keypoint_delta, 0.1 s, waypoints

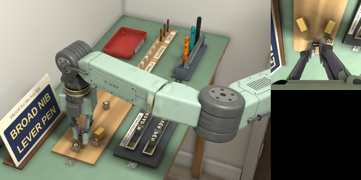R -138 829 859, 0 100 0, 97 0 -22, 16. Base. Camera 1685, 1 62 79, 100 -1 0

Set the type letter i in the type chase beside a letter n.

R504485500504499500495499502
